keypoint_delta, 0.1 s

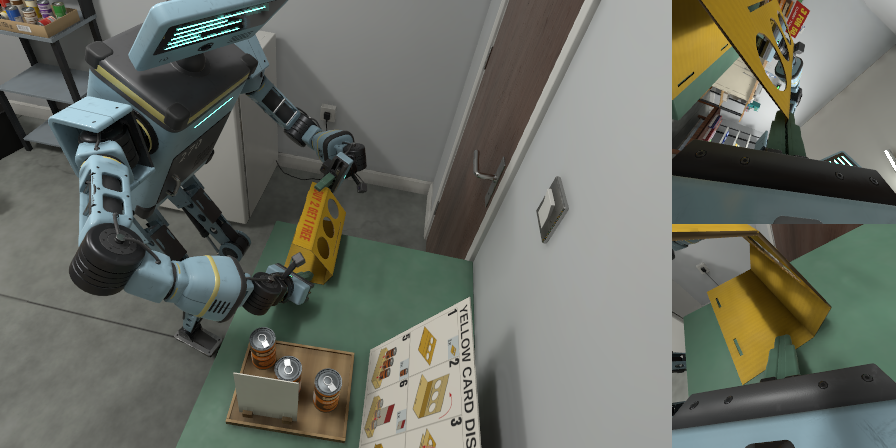R -2 886 676, 48 56 68, 83 -1 -56, 0. L 14 762 883, -51 -10 -85, 27 -96 -6, 1. Base. Camera 1723, 6 71 70, 100 -8 0

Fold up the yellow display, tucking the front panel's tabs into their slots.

R500504500495502502502502497 L491501501493520501501513499 B500500500
